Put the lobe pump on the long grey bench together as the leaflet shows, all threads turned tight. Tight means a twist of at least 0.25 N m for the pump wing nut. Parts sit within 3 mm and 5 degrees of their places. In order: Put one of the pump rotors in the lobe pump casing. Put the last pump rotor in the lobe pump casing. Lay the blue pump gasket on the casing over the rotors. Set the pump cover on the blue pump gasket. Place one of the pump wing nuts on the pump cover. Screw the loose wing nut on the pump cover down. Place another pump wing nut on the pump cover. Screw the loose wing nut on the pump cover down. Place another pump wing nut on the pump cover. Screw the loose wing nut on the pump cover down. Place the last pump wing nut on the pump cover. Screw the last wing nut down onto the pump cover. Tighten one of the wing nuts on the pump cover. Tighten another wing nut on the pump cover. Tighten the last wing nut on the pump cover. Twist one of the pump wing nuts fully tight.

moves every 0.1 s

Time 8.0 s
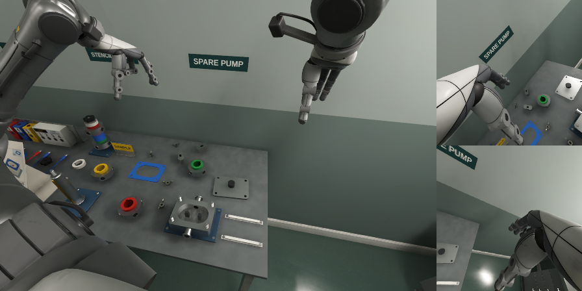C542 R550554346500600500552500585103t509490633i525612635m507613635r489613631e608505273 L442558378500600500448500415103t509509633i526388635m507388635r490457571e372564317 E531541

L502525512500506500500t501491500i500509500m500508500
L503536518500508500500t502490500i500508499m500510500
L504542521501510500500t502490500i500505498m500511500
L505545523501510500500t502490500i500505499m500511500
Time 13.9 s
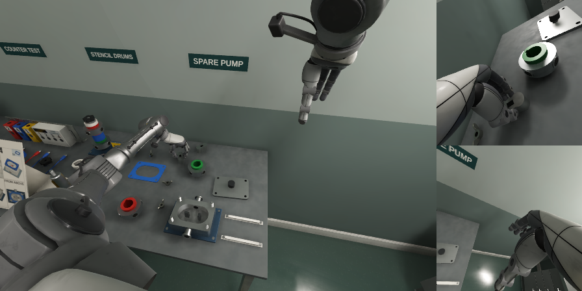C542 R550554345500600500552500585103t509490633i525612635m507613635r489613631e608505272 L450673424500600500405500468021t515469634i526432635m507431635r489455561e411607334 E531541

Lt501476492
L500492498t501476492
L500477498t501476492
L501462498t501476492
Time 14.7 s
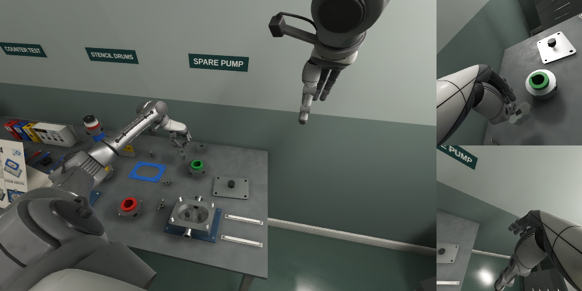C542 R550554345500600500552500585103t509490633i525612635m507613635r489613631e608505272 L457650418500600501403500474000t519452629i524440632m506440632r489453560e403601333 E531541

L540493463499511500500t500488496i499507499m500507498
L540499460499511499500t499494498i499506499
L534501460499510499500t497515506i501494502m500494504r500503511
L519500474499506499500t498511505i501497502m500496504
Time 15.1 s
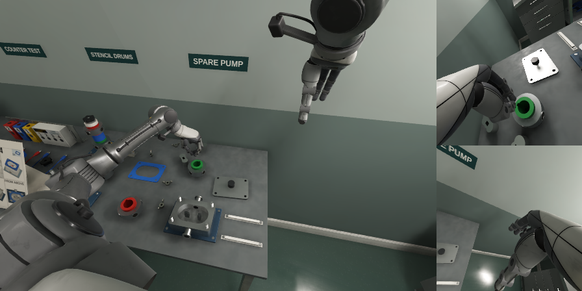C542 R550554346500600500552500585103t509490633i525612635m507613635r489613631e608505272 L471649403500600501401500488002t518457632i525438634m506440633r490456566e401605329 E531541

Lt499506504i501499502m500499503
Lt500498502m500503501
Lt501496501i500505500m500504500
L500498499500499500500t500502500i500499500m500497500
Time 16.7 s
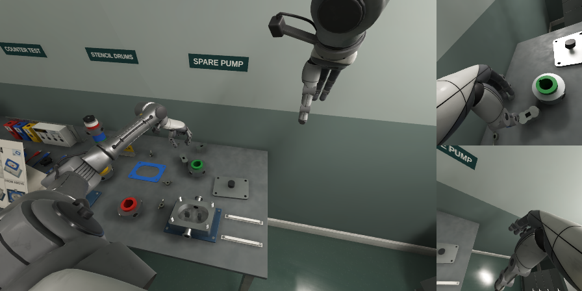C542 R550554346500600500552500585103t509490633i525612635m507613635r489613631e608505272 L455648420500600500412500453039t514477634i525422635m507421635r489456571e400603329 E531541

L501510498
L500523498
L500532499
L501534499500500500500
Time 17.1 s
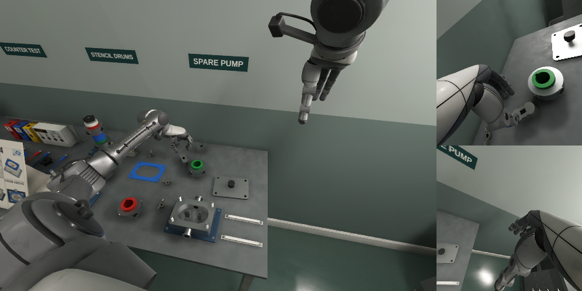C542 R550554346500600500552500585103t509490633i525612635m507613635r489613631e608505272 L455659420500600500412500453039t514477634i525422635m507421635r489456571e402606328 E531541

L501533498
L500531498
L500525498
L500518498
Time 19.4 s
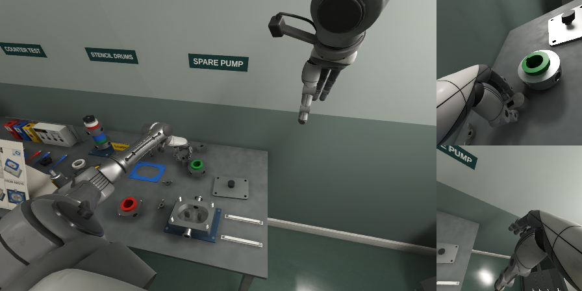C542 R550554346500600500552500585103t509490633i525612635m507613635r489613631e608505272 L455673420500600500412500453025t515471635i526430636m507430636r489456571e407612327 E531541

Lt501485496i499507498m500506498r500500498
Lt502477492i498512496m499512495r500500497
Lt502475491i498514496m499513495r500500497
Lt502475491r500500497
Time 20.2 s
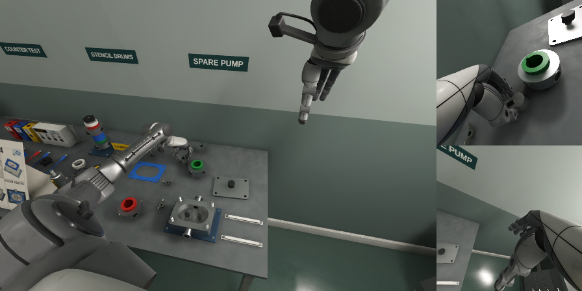C542 R550554346500600500552500585103t509490633i525612635m507613635r489613631e608505272 L455673420500600500412500453021t515469634i526431635m507431635r489456564e407612327 E531541

L501496498t502474491r500499497
L501482498t502474491
L500465498t502474491r500499498
L501451494500501500500t502475491
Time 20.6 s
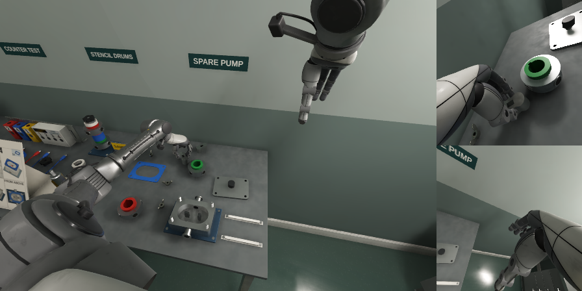C542 R550554345500600500552500585103t509490633i525612635m507613635r489613631e608505272 L455669420500600500412500453021t515469634i526431636m507431635r489455562e404610327 E531541

L504447487500503500500t502475491r499499499
L509458472500507500500t502475491
L514474457500510500500t502475491
L517488448500512500500t502475491
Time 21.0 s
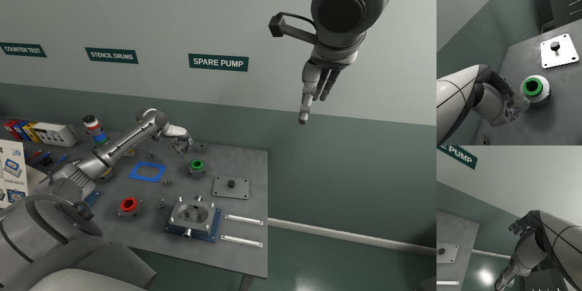C542 R550554345500600500552500585103t509490633i525612635m507613635r489613631e608505272 L458651409500600501408500461021t515469634i526431636m507431635r488454560e395605323 E531541

L518494446499513500500t502475491i498514495
L518498445499513499500t502475491
L518499445499513499500t502475491
L519499444499513499500t502475491
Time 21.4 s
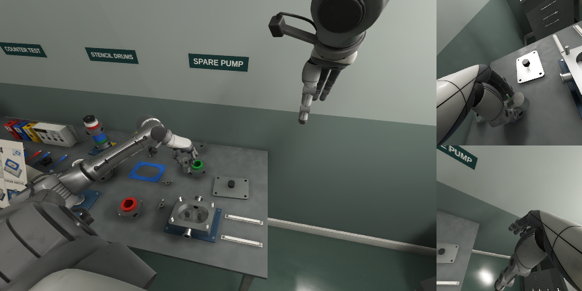C542 R550554346500600500552500585103t509490633i525612635m507613635r489613631e608505272 L465650387500600501402500478021t515469634i526431635m507431635r488454560e388606314 E531541

L519499445499513500500t502475491
L519499445499514500500t502475491e495506486
L519499445499514500500t501475492
L518499444499513499500t501475492
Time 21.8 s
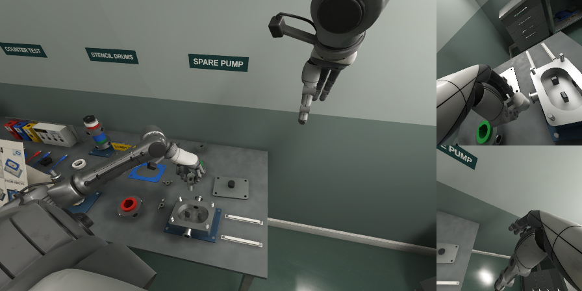C542 R550554346500600500552500585103t509490633i525612635m507613635r489613631e608505273 L473650365500600501400500498021t515469634i526431635m507431635r488454560e384608308 E531541

L518499445499513499500t501475491
L518499446499513500500t501475491i498513496
L517501450499512500500t501474491
L512511466499508499500t501475491
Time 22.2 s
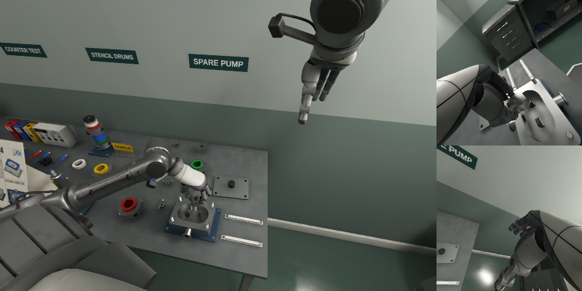C542 R550554346500600500552500585103t509490633i525612635m507613635r489613631e608505273 L480651343500600500401500515021t515469634i525431636m507431635r488454560e383610303 E531541

L506520483499504499500t501475491
L502515494t501475491
L500504498500501500500t501475491
Lt501475491
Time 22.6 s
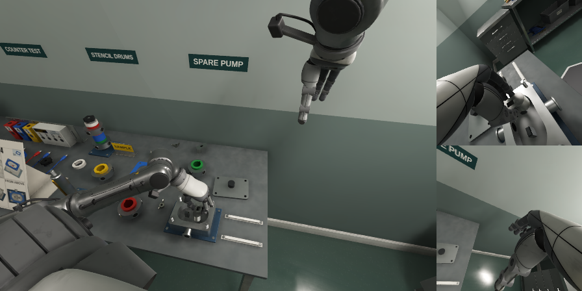C542 R550554346500600500552500585103t509490633i525612635m507613635r489613631e608505273 L482657339500600500402500519021t515469634i525431636m506431635r488454560e384612301 E531541

Lt501475491
L501498498t501475491
L501499498t501475491
L501501498500499499500t501475491
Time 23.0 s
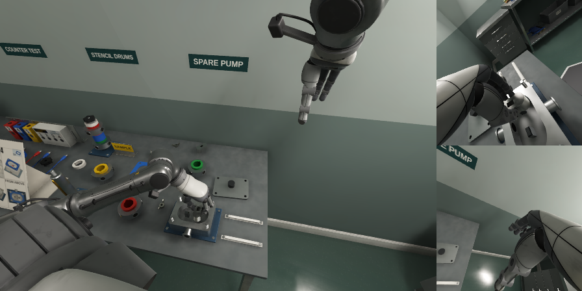C542 R550554346500600500552500585103t509490633i525612635m507613635r489613631e608505273 L482657339500600500402500520021t515469634i525431636m506431635r488454560e384613301 E531541

L501502498t501475491
L500502498t501475491e503506497
L500502498t501475491e503506497
L500503498t500475491e502504499
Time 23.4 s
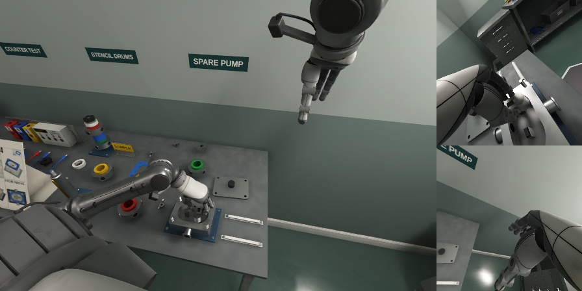C542 R550554346500600500552500585103t509490633i525612635m507613635r489613631e608505273 L482658339501600500402501519021t515469634i525431636m506431635r488454560e384614299 E531541

L501504499t500475492e502502500
L501504499t500475492e502502500
L500503499t500475491e501501500
L500503498t500475491
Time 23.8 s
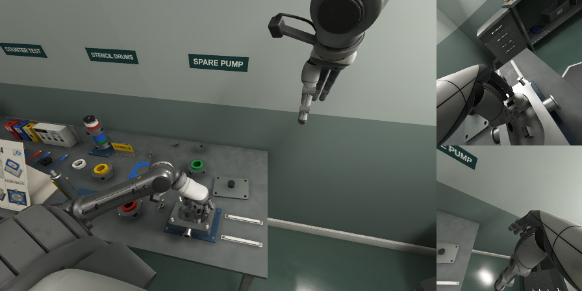C542 R550554346500600500552500585103t509490633i525612635m507613635r489613631e608505273 L482661339501600500402501519021t515469634i525431636m506431635r488454560e385615298 E531541

L500503498t500475491
L500503498t500475491
L501503498t500475491
L501503499t500475491
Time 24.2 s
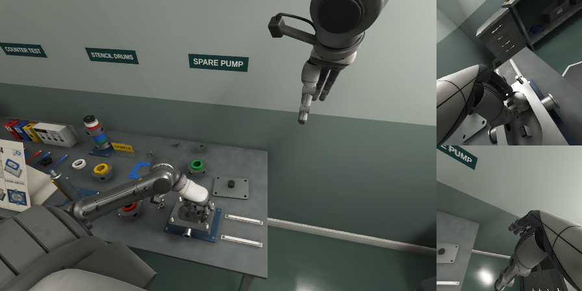C542 R550554346500600500552500585103t509490633i525612635m507613635r489613631e608505273 L482663339501600500402501519021t515469634i525431636m506431635r488454560e385616298 E531541

L500503499t500475491
L500503499t500475491
L500501498t500475492
Lt500475492
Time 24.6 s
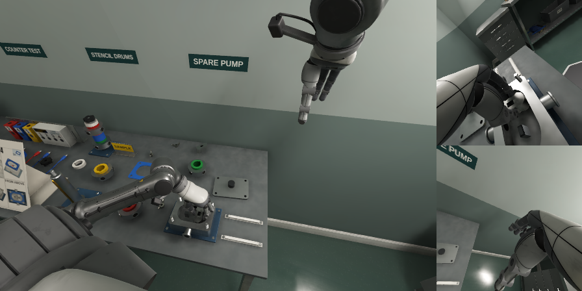C542 R550554346500600500552500585103t509490633i525612635m507613635r489613631e608505273 L482665339501600500402501519021t515469634i525431636m506431635r488454560e385617297 E531541

Lt500475491
Lt500475491
L500499499t500481495i499510497m500509497
Lt500494499i500503499m500503499
Lt500501500i500499500m500499500
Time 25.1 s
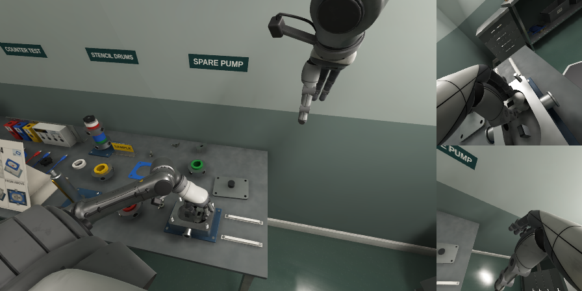C542 R550554346500600500552500585103t509490633i525612635m507613635r489613631e608505273 L482665339501600500402501519023t515470634i526431636m507431635r488454560e385617297 E531541

hold
Li500499500m500499500
Lt500500499m500499500
Lt500503500i500497500m500497500
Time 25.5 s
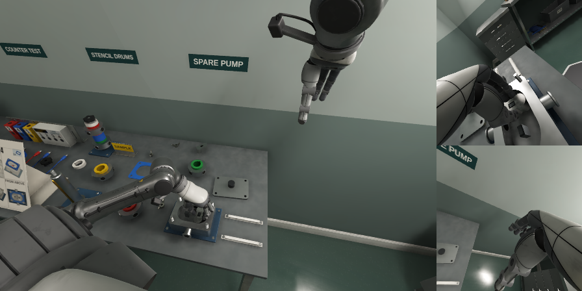C542 R550554346500600500552500585103t509490633i525612635m507613635r489613631e608505273 L482665339501600500402501519026t515471634i526429636m507430635r488454560e385617297 E531541

Lt499504500i500495500m500494500r500501503
Lm500493500r501502506
Lt500501500m500493500r501503507
Li500500499m500493501r500501506
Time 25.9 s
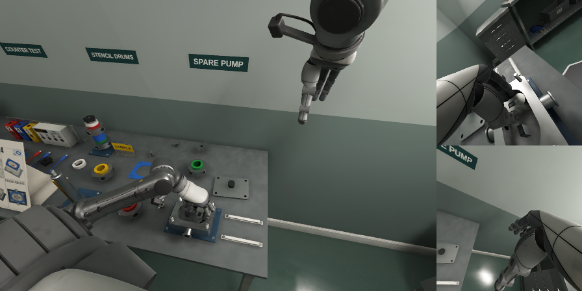C542 R550554346500600500552500585103t509490633i525612635m507613635r489613631e608505273 L482665339501600500402501519033t514475634i526424636m507426634r489457567e385617297 E531541

Lr500500505
Lm500494502
Lm500493502
hold
L502497498t500502500i500497500m500490502
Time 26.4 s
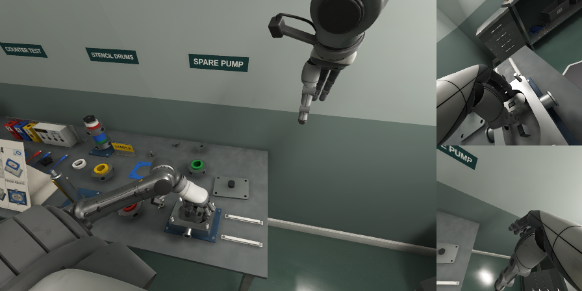C542 R550554346500600500552500585103t509490633i525612635m507613635r489613631e608505273 L482665339501600500402501519033t514474634i526425635m507425634r489456571e385616297 E531541

L502484498t500503500m500488503
L502468500500499500500
L503458504500495500500m500498500
L504459509500490500500m500505499
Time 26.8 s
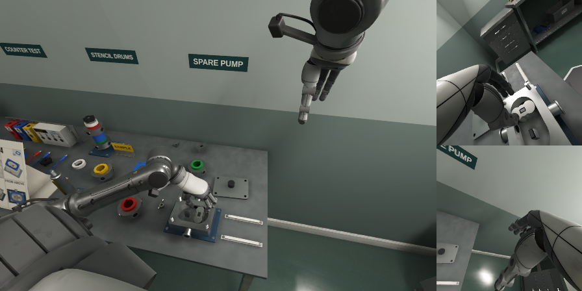C542 R550554346500600500552500585103t509490633i525612635m507613635r489613631e608505273 L482652340501600500401501514042t514477634i526422635m507416636r489456571e384613301 E531541

L506472514500486500500m500506499e507503508
L508487518500483500500
L509495519500481500500
L510496520500480500500
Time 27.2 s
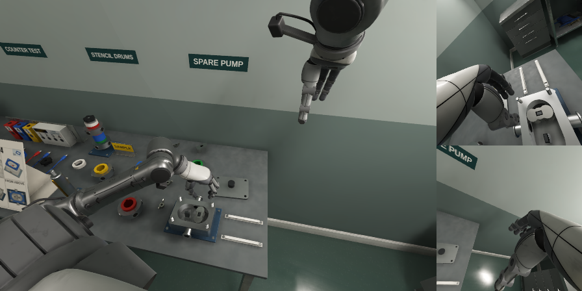C542 R550554346500600500552500585103t509490633i525612635m507613635r489613631e608505273 L486646348501600500401501488039t514477634i526422635m507421636r489456571e387615303 E531541

L510495519500480500500
L509495519501480500500
L509495520501481500500
L509496519501481501500
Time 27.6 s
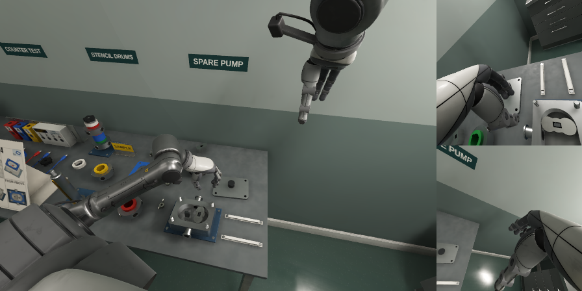C542 R550554346500600500552500585103t509490633i525612635m507613635r489613631e608505273 L489644358501600500408501460039t514477634i526422635m507421636r489456571e394621304 E531541

L509496519501481501500
L509496519501480500500e527517505
L509495519500480500500
L509495519500481500500
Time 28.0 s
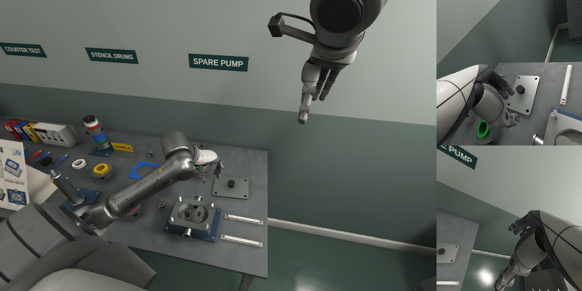C542 R550554346500600500552500585103t509490633i525612635m507613635r489613631e608505273 L493643366501600499424501435039t514477634i526422635m507421636r489456571e405628306 E531541

L509495520501481501500
L508496521501481501500
L505495523501481500500
L502494525501480500500
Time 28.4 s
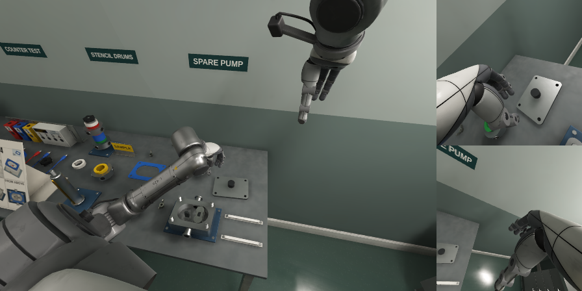C542 R550554346500600500552500585103t509490633i525612635m507613635r489613631e608505273 L495641376501600500445500417039t514477634i526422635m507421636r489456571e415631311 E531541

L498493528501480501500
L496493530500481501500
L492493533500481500500
L490492535501481500500
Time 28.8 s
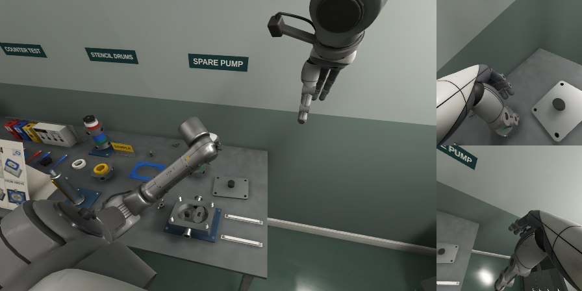C542 R550554346500600500552500585103t509490633i525612635m507613635r489613631e608505273 L493639390501600499471500404039t514477634i526422635m507421636r489456571e424631317 E531541

L489492536501481501500
L489492536501481501500
L488492536501480501500
L488492537501480500500
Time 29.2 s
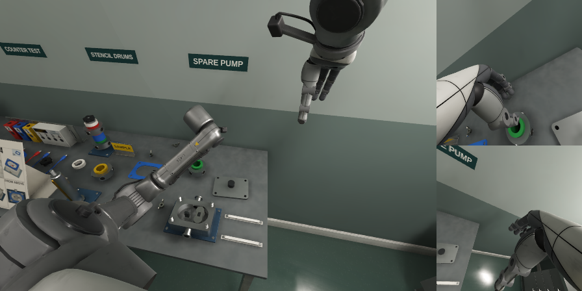C542 R550554346500600500552500585103t509490633i525612635m507613635r489613631e608505273 L488636406500600500499500400039t514477634i526422635m507421636r489456571e432628324 E531541

L488492536501481500500
L488492536501481501500
L488491536500481501500
L488491536500481501500
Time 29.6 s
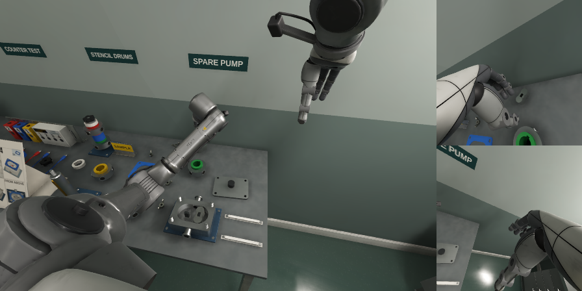C542 R550554346500600500552500585103t509490633i525612635m507613635r489613631e608505273 L483633422500600499527499404039t514477634i526422635m507421636r489456571e440622333 E531541

L488492537501480501500
L489492537501480501500
L489495536501481500500
L489501534501482500500
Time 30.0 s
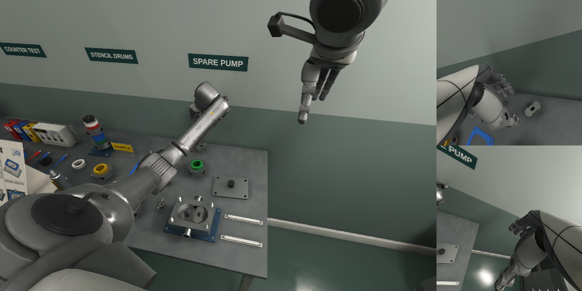C542 R550554345500600500552500585103t509490633i525612635m507613635r489613631e607505272 L478631438501600499554499416039t514477634i526422635m507421636r489456571e450612342 E531541

L491520525501486501500
L494537514501492501500
L497540505
L499533500e501505496
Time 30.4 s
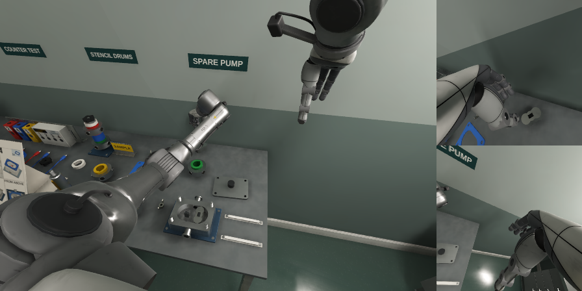C542 R550554345500600500552500585103t509490633i525612635m507613635r489613631e607505272 L476643444500600499562499422039t514477634i526422635m507421636r489456571e456610344 E531541

L499519498501500500500
hold
hold
L501498498
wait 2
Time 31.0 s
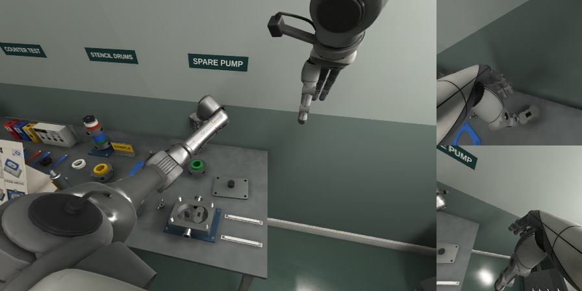C542 R550554345500600500552500585103t509490633i525612635m507613635r489613631e608505272 L476648444500600500562500422039t514477634i526422635m507421636r489456571e455611343 E531541

L500510498
L501523498
L501531498
L501533498501499500500
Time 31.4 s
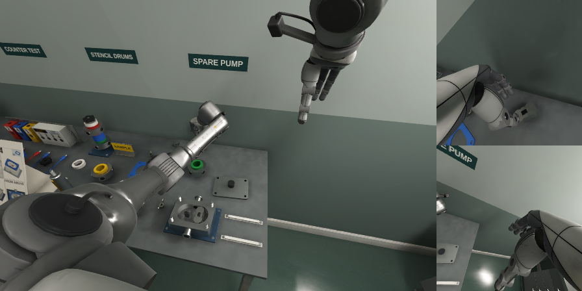C542 R550554345500600500552500585103t509490633i525612635m507613635r489613631e608505272 L476657444500600499562500422039t514477634i526422635m507421636r489456571e456612342 E531541

L500534498
L500532498
L500524498
L500517498
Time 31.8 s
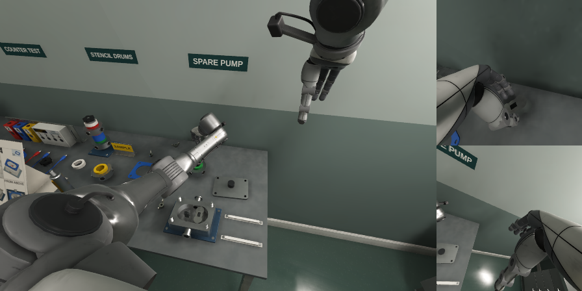C542 R550554345500600500552500585103t509490633i525612635m507613635r489613631e607505272 L476671444500600500563500422039t514477634i526422635m507421636r489456571e460614341 E531541

L500508498
hold
L500498498500500500500
hold
hold
